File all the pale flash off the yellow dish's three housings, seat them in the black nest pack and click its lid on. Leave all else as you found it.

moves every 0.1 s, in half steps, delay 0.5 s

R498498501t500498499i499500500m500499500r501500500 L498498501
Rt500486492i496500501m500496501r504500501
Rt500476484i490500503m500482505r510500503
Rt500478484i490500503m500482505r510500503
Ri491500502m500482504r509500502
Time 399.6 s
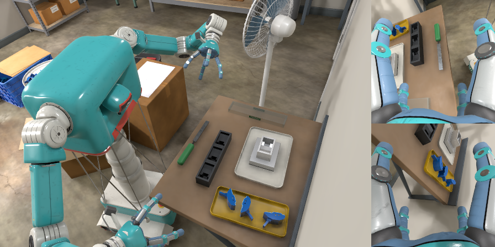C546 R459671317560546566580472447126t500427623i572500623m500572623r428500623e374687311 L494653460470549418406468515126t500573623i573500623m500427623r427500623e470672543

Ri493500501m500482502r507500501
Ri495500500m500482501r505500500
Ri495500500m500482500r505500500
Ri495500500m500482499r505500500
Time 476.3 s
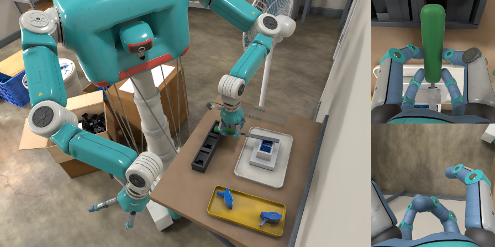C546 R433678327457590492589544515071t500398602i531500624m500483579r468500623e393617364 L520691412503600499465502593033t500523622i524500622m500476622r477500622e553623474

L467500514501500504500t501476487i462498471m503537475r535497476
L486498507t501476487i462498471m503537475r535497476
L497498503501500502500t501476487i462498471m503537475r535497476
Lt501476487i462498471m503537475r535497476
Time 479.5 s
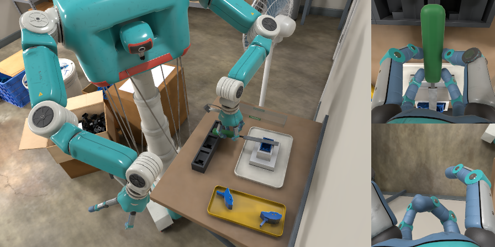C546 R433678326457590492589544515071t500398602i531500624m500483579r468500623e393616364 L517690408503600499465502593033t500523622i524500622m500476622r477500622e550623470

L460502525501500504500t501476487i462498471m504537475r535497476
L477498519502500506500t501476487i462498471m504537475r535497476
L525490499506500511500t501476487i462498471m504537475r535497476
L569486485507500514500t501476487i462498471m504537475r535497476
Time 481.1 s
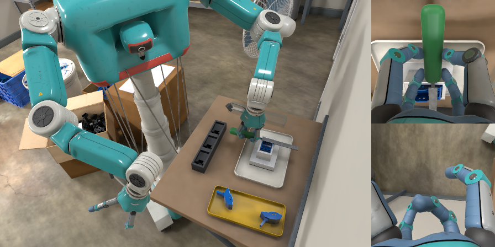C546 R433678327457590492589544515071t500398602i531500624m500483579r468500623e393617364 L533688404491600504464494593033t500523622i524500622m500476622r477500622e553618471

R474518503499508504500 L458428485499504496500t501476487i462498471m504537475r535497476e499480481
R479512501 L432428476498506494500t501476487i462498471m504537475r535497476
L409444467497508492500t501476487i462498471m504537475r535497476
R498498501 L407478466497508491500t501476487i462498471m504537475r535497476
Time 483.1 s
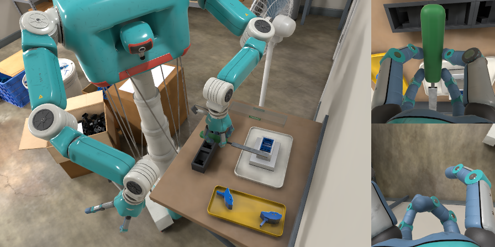C546 R431683326453588494587547512071t500398602i531500624m500483579r468500623e395619363 L506678394499600501470499596033t500523622i524500622m500476622r477500622e542616458

R500498500 Lt501476487i462498471m504537475r535497476 B497511571
Lt501476487i462498471m504537475r535497476 B497513567
Lt501476487i462498471m504537475r535497476 B497516557
Lt501476487i462498471m504537475r535497476 B496519545
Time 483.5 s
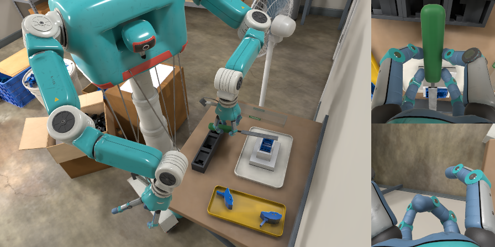C546 R455683329455588486584547527071t500398602i531500624m500483579r468500623e415619359 L517678409500600500455500589033t500523622i524500622m500476622r477500622e541616478

Lt501476487i462498471m504537475r535497476 B496521530
Lt501476487i462498471m504537475r535497476 B496523520
Lt501476487i462498471m504537475r535497476
R494496502 Lt501476487i462498471m504537475r535497476 B497524504
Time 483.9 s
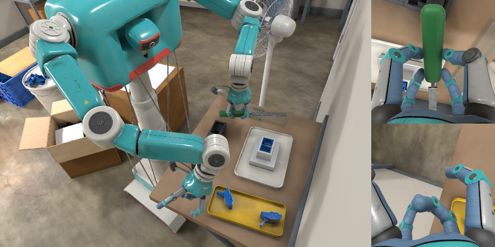C546 R483683337459588477577547544071t500398602i531500624m500483579r468500623e437619357 L527678428500600500437500578033t500523622i524500622m500476622r477500622e537616500

L497496499t501476487i462498471m504537475r535497476 B497524506
Lt501476487i462498471m504537475r535497476 B497525507
R498496501 Lt501476487i462498471m504537475r535497476 B498525509
Lt501476487i462498471m504537475r535497476 B498525511
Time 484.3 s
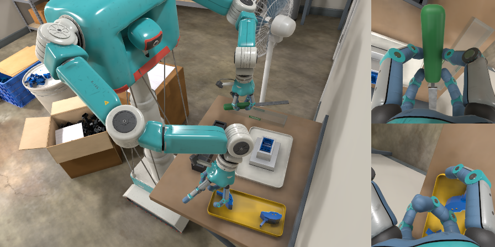C546 R493683341461588474573547549071t500398602i531500624m500483579r468500623e443619357 L530678435500600500431500573033t500523622i524500622m500476622r477500622e535616506

Lt501476487i462498471m504537475r535497476 B498526510
Lt501476487i462498471m504537475r535497476 B499526513
Lt501476487i462498471m504537475r535497476 B499526515
Lt501476487i462498471m504537475r535497476 B499527512
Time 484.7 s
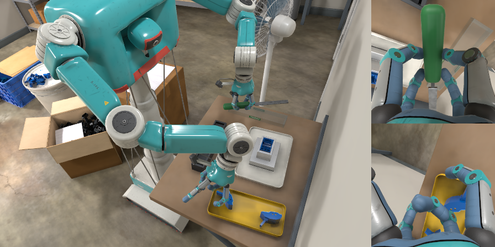C546 R494683342461588473573547550071t500398602i531500624m500483579r468500623e444619357 L530678436500600500431499572033t500523622i524500622m500476622r477500622e534616507

Lt501476487i462498471m504537475r535497476 B499527515
Lt501476487i462498471m504537475r535497476 B499528517
Lt501476487i462498471m504537475r535497476 B499529516
L499496503t501476487i462498471m504537475r535497476 B499529519
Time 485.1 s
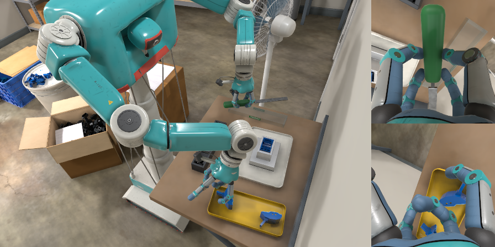C546 R499683344463588472571547553071t500398602i531500624m500483579r468500623e448619358 L531678439500600500428500569033t500523622i524500622m500476622r477500622e532616511

Lt501476487i462498471m504537475r535497476 B499530520
Lt501476487i462498471m504537475r535497476 B500531521
R499496503 Lt501476487i462498471m504537475r535497476 B500531522
Lt501476487i462498471m504537475r535497476 B501533518
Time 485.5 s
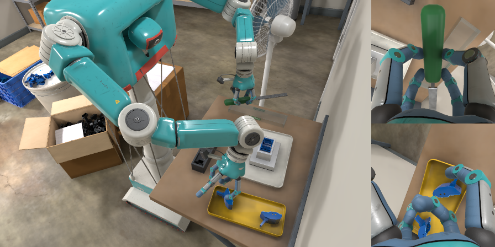C546 R503683346463588470569547556071t500398602i531500624m500483579r468500623e452619359 L532678443500600500425499567033t500523622i524500622m500476622r477500622e530616515

Lt501476487i462498471m504537475r535497476 B501533520
Lt501476487i462498471m504537475r535497476 B501534517
Lt501476487i462498471m504537475r535497476 B502535516
Lt501476487i462498471m504537475r535497476 B502535521
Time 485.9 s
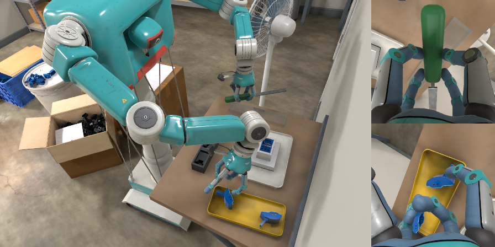C546 R508683350465588469566547559071t500398602i531500624m500483579r468500623e456619360 L533678448500600500422500563033t500523622i524500622m500476622r477500622e528616519

Lt501476487i462498471m504537475r535497476 B503536516
Lt501476487i462498471m504537475r535497476 B503536515
Lt501476487i462498471m504537475r535497476 B504537514
Lt501476487i462498471m504537475r535497476 B504537514
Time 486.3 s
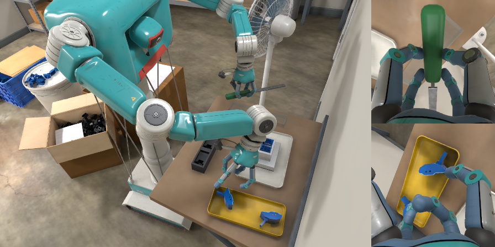C546 R513683354466588467563547562071t500398602i531500624m500483579r468500623e461619361 L534678453500600500420499559033t500523622i524500622m500476622r477500622e525616523

Lt501476487i462498471m504537475r535497476 B505538511
Lt501476487i462498471m504537475r535497476 B505539508
R498498501 Lt501476487i462498471m504537475r535497476 B505539503
Lt501476487i462498471m504537475r535497476 B504540501
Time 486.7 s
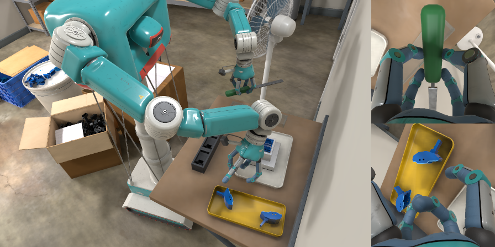C546 R519683358468588465560547565071t500398602i531500624m500483579r468500623e466619363 L534678458500600500417499555033t500523622i524500622m500476622r477500622e522616528

Lt501476487i462498471m504537475r535497476 B504540502
Lt501476487i462498471m504537475r535497476
Lt501476487i462498471m504537475r535497476
Lt501476487i462498471m504537475r535497476 B505540502
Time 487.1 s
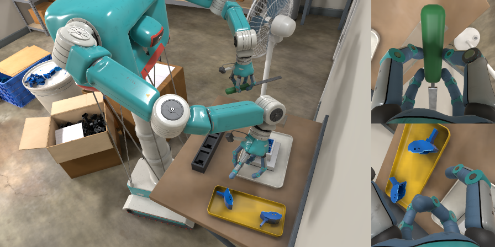C546 R523683362470588464557547567071t500398602i531500624m500483579r468500623e470619364 L534678462500600500414500552033t500523622i524500622m500476622r477500622e519616532

Lt501476487i462498471m504537475r535497476
Lt501476487i462498471m504537475r535497476 B505540501
Lt501476487i462497471m504537475r535497476 B504540500
Lt501476487i462497471m504537475r535497476 B504540502
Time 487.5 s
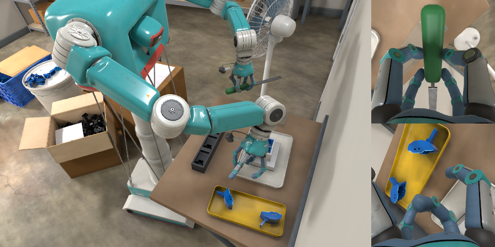C546 R523683362470588464557547567071t500398602i531500624m500483579r468500623e470619364 L534678462500600500414500552033t500523622i524500622m500476622r477500622e519616532

Lt501476487i462497471m504537475r535497476 B504540505
Lt501476487i462497471m504537475r535497476 B504540507
Lt501476487i462497471m504537475r535497476 B504540507
Lt501476487i462497471m504537475r535497476 B505540508
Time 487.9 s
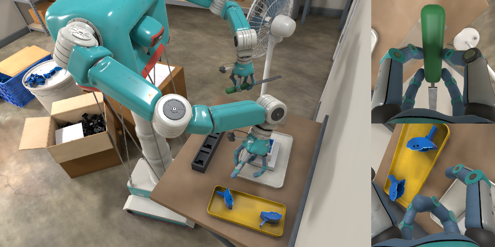C546 R524683363470588464556547568071t500398602i531500624m500483579r468500623e471619364 L534678463500600500414500551033t500523622i524500622m500476622r477500622e519616532

Lt501476487i462497471m504537475r535497476 B505541507
Lt501476487i462497471m504537475r535497476 B505541501
R497496499500502500500 Lt501476487i462497471m504537475r535497476 B504542501
Lt501476487i462497471m504537475r535497476 B504542504
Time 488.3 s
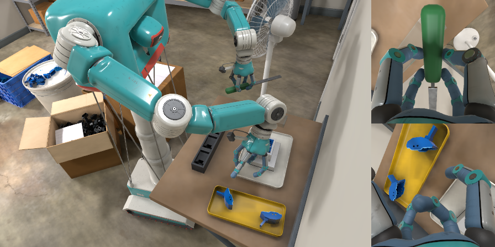C546 R524683363470588464556547568071t500398602i531500624m500483579r468500623e472619364 L534678463500600500414500551033t500523622i524500622m500476622r477500622e518616533

Lt501476487i462497471m504537475r535497476 B504542509
Lt501476487i462497471m504537475r535497476 B504542510
Lt501476487i462497471m504537475r535497476 B504542510
Lt501476487i462497471m504537475r535497476 B504542511
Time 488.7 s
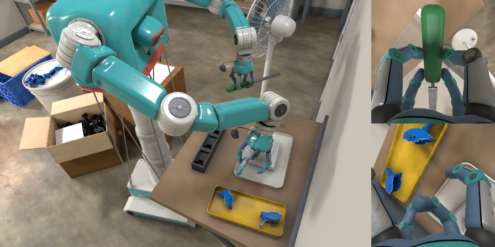C546 R527683365471588463554547569071t500398602i531500624m500483579r468500623e474619366 L534678466500600500412499548033t500523622i524500622m500476622r477500622e517616535

Lt501476487i462497471m504537475r535497476 B504543510
R498498501 Lt501476487i462497471m504537475r535497476 B504543509
Lt501476487i462497471m504537475r535497476 B504544510
Lt501476487i462497471m504537475r535497476 B504544509
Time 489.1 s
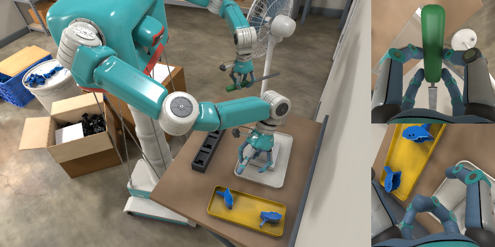C546 R529683367471588463554547570071t500398602i531500624m500483579r468500623e477619366 L534678468500600500412499547033t500523622i524500622m500476622r477500622e515616537

Lt501476487i462497471m504537475r535497476 B504545508
Lt501476487i462497471m504537475r535497476 B504545508
Lt501476487i462497471m504537475r535497476 B504545509
Lt501476487i462497471m504537475r535497476 B504546509
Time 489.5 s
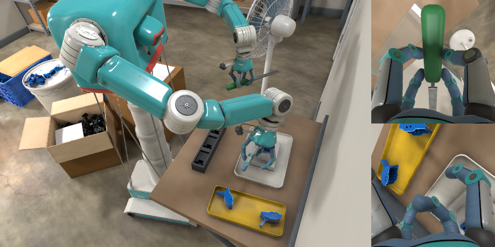C546 R532683370472588462552547572071t500398602i531500624m500483579r468500623e480619368 L534678471500600500410500544033t500523622i524500622m500476622r477500622e513616539

Lt501476487i462497471m504537475r535497476 B504546508
Lt501476487i462497471m504537475r535497476 B504547507
Lt501476487i462497471m504537475r535497476 B503547508
Lt501476487i462497471m504537475r535497476 B503547508
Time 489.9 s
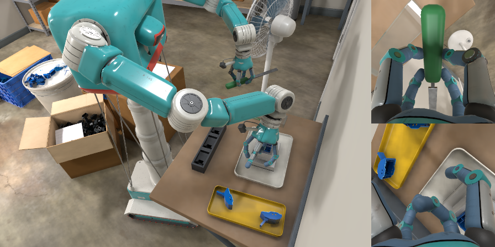C546 R535683372473588461550547573071t500398602i531500624m500483579r468500623e482619369 L534678473500600500409500542033t500523622i524500622m500476622r477500622e512616541

Lt501476487i462497471m504537475r535497476 B504547511
Lt501476487i462497471m504537475r535497476 B504548510
Lt501476487i462497471m504537475r535497476 B504549501
Lt501476487i462497471m504537475r535497476 B503549500
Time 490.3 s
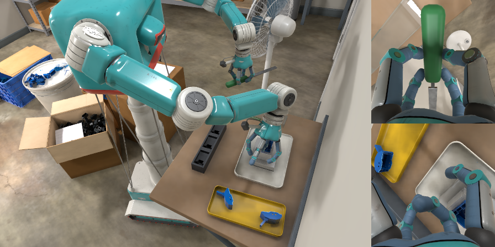C546 R538683375474588461548547574071t500398602i531500624m500483579r468500623e485619370 L535678476500600500408499539033t500523622i524500622m500476622r477500622e510616543

Lt501476487i462497471m504537475r535497476 B503549504
Lt501476487i462497471m504537475r535497476 B503549509
Lt501476487i462497471m504537475r535497476 B503549511
Lt501476487i462497471m504537475r535497476 B503549509
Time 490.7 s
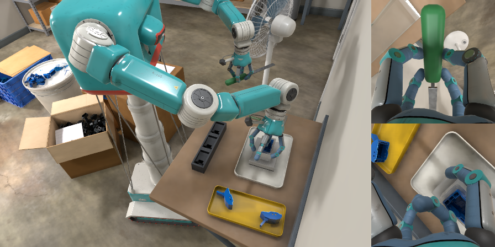C546 R541683379476588460545547576071t500398602i531500624m500483579r468500623e488619372 L535678479499600500407499536033t500523622i524500622m500476622r477500622e508616545

Lt501476487i462497471m504537475r535497476 B503549508
Lt501476487i462497471m504537475r535497476 B504550505
Lt501476487i462497471m504537475r535497476 B504550504
Lt501476487i462497471m504537475r535497476 B503551497
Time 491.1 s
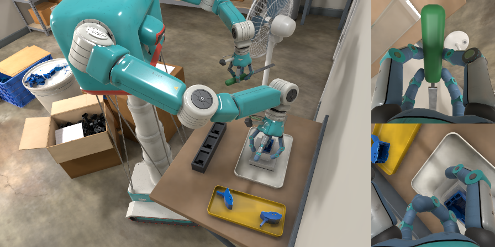C546 R541683379476588460545547576071t500398602i531500624m500483579r468500623e489619372 L534678479500600500407500536033t500523622i524500622m500476622r477500622e508616545

Lt501476487i462497471m504537475r535497476 B503551494
Lt501476487i462497471m504537475r535497476
Lt501476487i462497471m504537475r535497476 B503550510
Lt501476487i462497471m504537475r535497476
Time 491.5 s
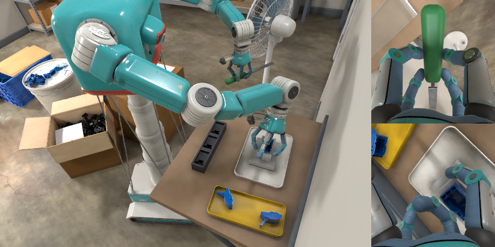C546 R544683382477588459543547577071t500398602i531500624m500483579r468500623e492619374 L534678482500600500406500533033t500523622i524500622m500476622r477500622e505616548

Lt501476487i462497471m504537475r535497476 B503550506
Lt501476487i462497471m504537475r535497476 B502551515
Lt501476487i462497471m504537475r535497476 B502551530
R499496504 Lt501476487i462497472m504537475r535497476 B502551538
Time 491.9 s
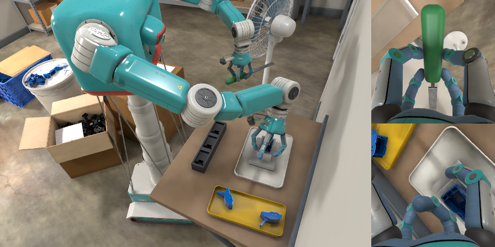C546 R543683381477588459543547577071t500398602i531500624m500483579r468500623e492619374 L534678482500600500406500534033t500523622i524500622m500476622r477500622e506616548

L500500506t501476487i462497472m504537475r535497476 B504553519
R501500497 Lt501476487i462497471m504537475r535497476
L500496494t501476487i462497471m504537475r535497476
R493496492 Lt501476487i462497471m504537475r535497475
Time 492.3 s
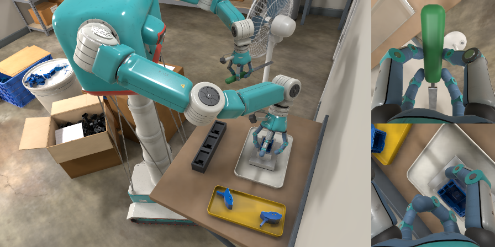C546 R545683384478588458541547578071t500398602i531500624m500483579r468500623e496619376 L534678484500600500405500531033t500523622i524500622m500476622r477500622e502616551

Lt501476487i462497472m504537475r535497476
Lt501476487i462497472m504537475r535497476
R502498506 Lt501476487i462497471m504537475r535497476
Lt501476487i462497471m504537475r535497476
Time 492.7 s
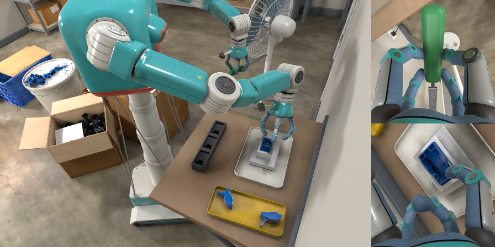C546 R553683393481588457535547581071t500398602i531500624m500483579r468500623e500619379 L534678492499600500403499524033t500523622i524500622m500476622r477500622e500616553

Lt501476487i462497471m504537475r535497475
R495496498 Lt501476487i462497472m504537475r535497476
Lt501476487i462497472m504537475r535497476 B500500500
R494502500 Lt501476487i462497472m504537475r535497476
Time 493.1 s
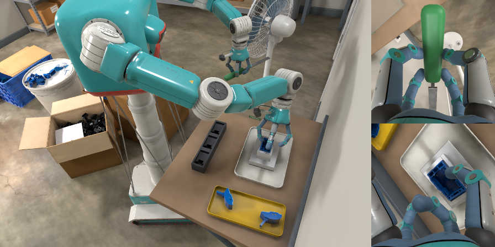C546 R551683392481588457536547581071t500398602i531500624m500483579r468500623e501619380 L533678491500600500403499525033t500523622i524500622m500476622r477500622e499616554

R488506507 L498498505t501476487i462497471m504537475r535497476
R479510490 L496496495t501476487i462497471m504537475r535497475
R479514489 Lt501476487i462497472m504537475r535497476
R480516492 L499496498t501476487i462497472m504537475r535497476
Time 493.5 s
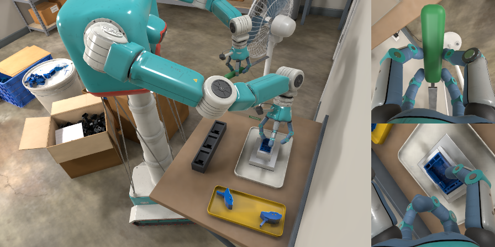C546 R551683392481588457536547580071t500398602i531500624m500483579r468500623e500619379 L533678491500600500403500525033t500523622i524500622m500476622r477500622e499616554

R483512500 Lt501476487i462497472m504537475r535497476
R488506502 L497496503t501476487i462497471m504537475r535497475
Lt501476487i462497471m504537475r535497475
Lt501476487i462497472m504537475r535497476
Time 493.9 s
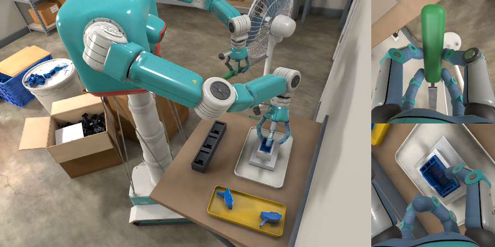C546 R549685392481588457536547581071t500398602i531500624m500483579r468500623e499621377 L533678491500600500403500525033t500523622i524500622m500476622r477500622e499616554

R499496503 Lt501476487i462497472m504537475r535497476
L496496501t501476487i462497472m504537475r535497476
R499498503 Lt501476487i462497472m504537475r535497476
R501500502 Lt501476487i462497471m504537475r535497475
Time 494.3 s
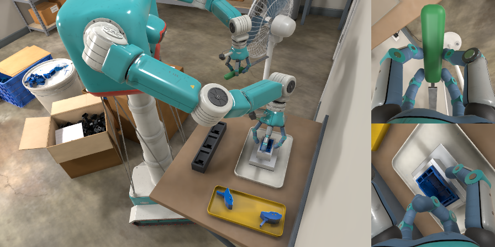C546 R546687392481588457536547581071t500398602i531500624m500483579r468500623e498622376 L533678492500600500403500525033t500523622i524500622m500476622r477500622e499616554

Lt501476487i462497471m504537475r535497475
Lt501476487i462497472m504537475r535497476
L498496501t501476487i462497472m504537475r535497476
Lt501476487i462497472m504537475r535497476
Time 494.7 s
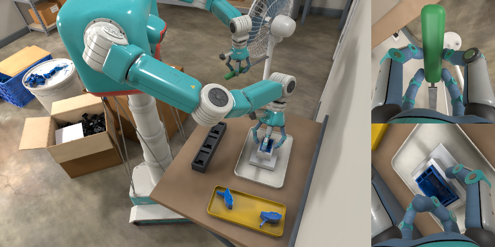C546 R547687392481588457536547581071t500398602i531500624m500483579r468500623e498622376 L533678492500600500403500525033t500523622i524500622m500476622r477500622e499616554

R498496501i497500499r503500500 Lt501476487i462497472m504537475r535497476
Ri491500500r508500501 Lt501476487i462497472m504537475r535497476
Ri491500501 Lt501476487i462497472m504537475r535497476
Ri491500501r509500501 Lt501476487i462497472m504537475r535497476
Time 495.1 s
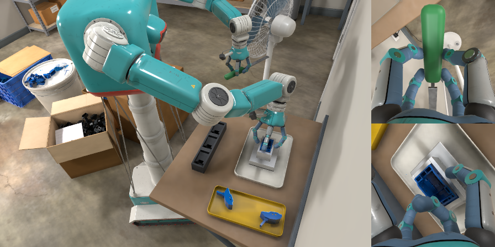C546 R547688392481588457536547581071t500398602i531500624m500483579r468500623e498622376 L533678492500600500403500525033t500523622i524500622m500476622r477500622e499616554

Ri491500499r510500499 Lt501476487i462497472m504537475r535497476
Ri492500498r509500498 Lt501476487i462497472m504537475r535497476
Ri488500497r512500497 Lt501476487i462497472m504537475r535497476
R497498499500498500500r512500497 Lt501476487i462497472m504537475r535497476
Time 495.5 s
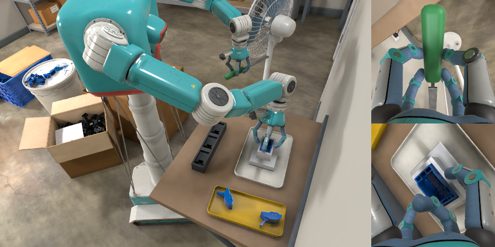C546 R547688392481588457536547581071t500398602i529500623m500483579r471500623e498622376 L533678492500600500403499525033t500523622i524500622m500476622r477500622e499616554

Lt501476487i462497472m504537475r535497476
Lt501476487i462497472m504537475r535497476
Lt501476487i462497472m504537475r535497476
Lt501476487i462497472m504537475r535497476
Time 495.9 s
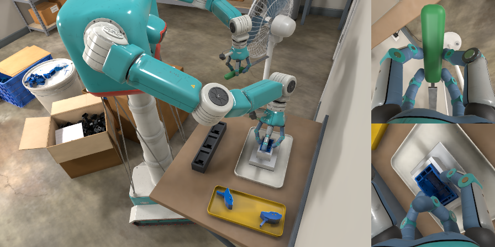C546 R547688392481588457536547581071t500398602i523500625m500483579r477500625e498622377 L533678492500600500403500525033t500523622i524500622m500476622r477500622e499616554

Lt501476487i462497472m504537475r535497476
Lt501476487i462497472m504537475r535497476
R497496499 Lt501476487i462497472m504537475r535497476
R497494499 Lt501476487i462497472m504537475r535497476
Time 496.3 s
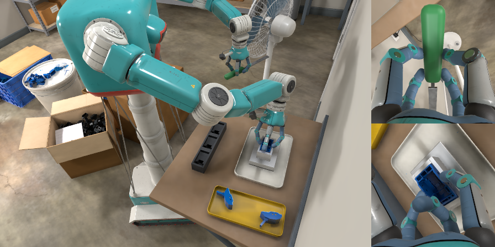C546 R547688392481588457535547581071t500398602i522500626m500483579r477500626e498622376 L533678492500600500403500525033t500523622i524500622m500476622r477500622e499616554

R497488499 Lt501476487i462497472m504537475r535497476
R497480499 Lt501476487i462497472m504537475r535497476
R497466499 Lt501476487i462497472m504537475r535497476
R495454498 Lt501476487i462497472m504537475r535497476
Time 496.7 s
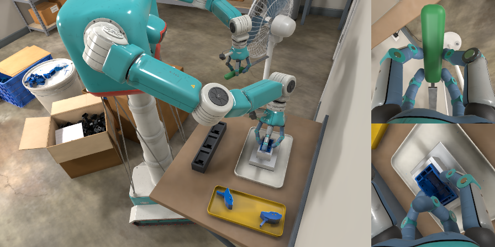C546 R547688392481588457535547581071t500398602i522500626m500483579r477500626e498622376 L533678492500600500403500525033t500523622i524500622m500476622r477500622e499616554

R490444497506494500500 Lt501476487i462497472m504537475r535497476
R483438495515482501500 Lt501476487i462497472m504537475r535497476
R473444491529468504500e478472423 Lt501476487i462497472m504537475r535497476
R464458488541456506500e468472412 Lt501476487i462497472m504537475r535497476
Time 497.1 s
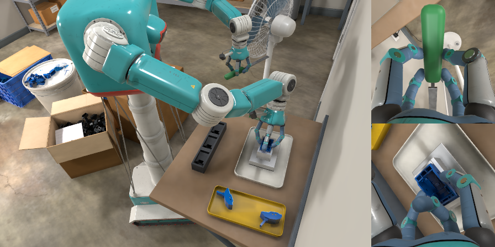C546 R547685392481588457535547581071t500398602i522500626m500483579r477500626e498621374 L533678492500600500403499525033t500523622i524500622m500476622r477500622e499616554

R457468488545448507500 Lt501476487i462497472m504537475r535497476
R455470489544444505500 Lt501476487i462497472m504537475r535497476
R455472489543444501500 Lt501476487i462497472m504537475r535497476
R455476489542442497500 Lt501476487i462497472m504537475r535497476
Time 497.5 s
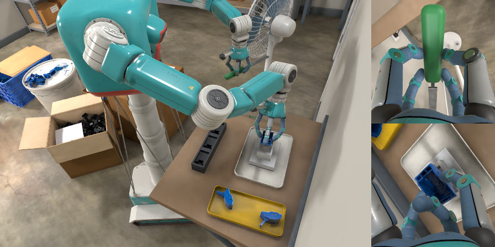C546 R545674391484591463527540587071t500398602i522500626m500483579r477500626e496616363 L533678492500600500403499525033t500523622i524500622m500476622r477500622e499616554

R453480487540440492500 Lt501476487i462497472m504537475r535497476
R451482488536440489500 Lt501476487i462497472m504537475r535497476
R451484488533438486500e430496449 Lt501476487i462497472m504537475r535497476
R453488487529438481500e428498454 Lt501476487i462497472m504537475r535497476
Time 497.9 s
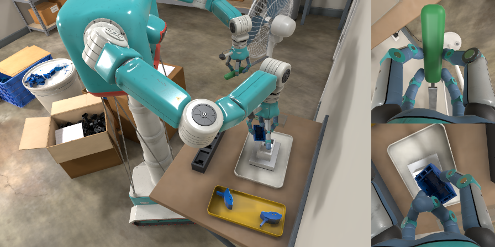C546 R537668390489598485494514599071t500398602i522500626m500483579r477500626e489613349 L533678492499600500403499525033t500523622i524500622m500476622r477500622e499616554

R451492488528438477500 Lt501476487i462497472m504537475r535497476
R449496489525438474500 Lt501476487i462497472m504537475r535497476
R448500487521438471500 Lt501476487i462497472m504537475r535497476
R449502489518438468500 Lt501476487i462497472m504537475r535497476
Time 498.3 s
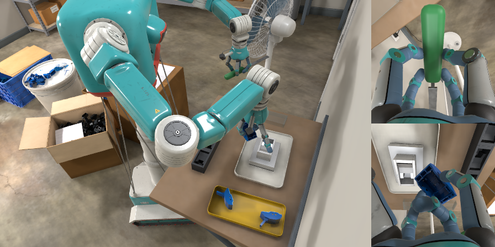C546 R526664388495599514447485584071t500398602i522500626m500483579r477500626e471611333 L533678492500600500403499525033t500523622i524500622m500476622r477500622e499616554

R449506489514438467500 Lt501476487i462497472m504537475r535497476
R449510489510438464500 Lt501476487i462497472m504537475r535497476
R447514490507438461500 Lt501476487i462497472m504537475r535497476
R447518490503440461500 Lt501476487i462497472m504537475r535497476
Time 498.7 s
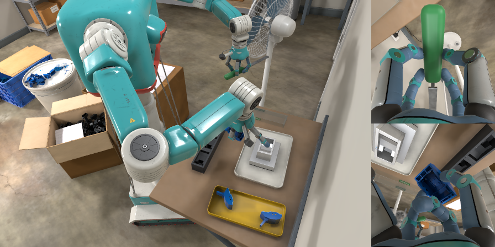C546 R516663386501595533414484548071t500398602i522500626m500483579r477500626e455608324 L533678492499600500403499525033t500523622i524500622m500476622r477500622e499616554

R447522490498440460500 Lt501476487i462497472m504537475r535497476
R449526489496440459500 Lt501476487i462497472m504537475r535497476
R450528491492440460500 Lt501476487i462497472m504537475r535497476
R450532491487440460500 Lt501476487i462497472m504537475r535497476
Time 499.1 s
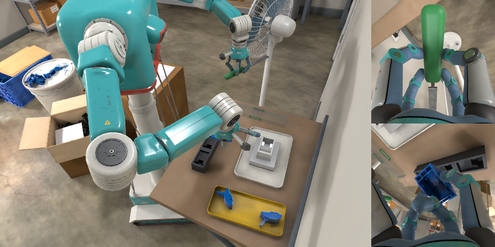C546 R507664384506590543400502509071t500398602i522500626m500483579r477500626e445604320 L533678492500600500403499525033t500523622i524500622m500476622r477500622e499616554

R452536490486442461500 Lt501476487i462497472m504537475r535497476
R454536491482444462500 Lt501476487i462497472m504537475r535497476
R461530493485454469500 Lt501476487i462497472m504537475r535497476
R471522496488468479500 Lt501476487i462497472m504537475r535497476
